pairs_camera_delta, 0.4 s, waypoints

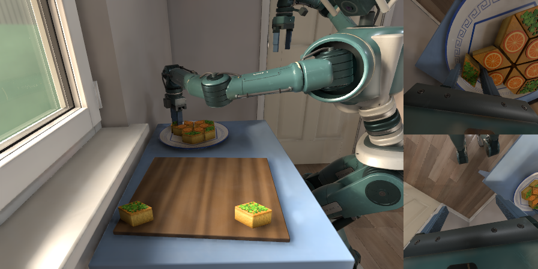R 342 -370 1051, 5 92 40, -64 33 -69, 110. L -103 -47 1036, 5 91 40, 49 33 -81, 46. Base. Camera 1163, -5 -92 -40

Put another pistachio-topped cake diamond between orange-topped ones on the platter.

R: position x=+0 y=+0 z=+0 | L: position x=-2 y=-25 z=-9 grip=+1 | base forward=+0 left=+0 turn_left=+0.0
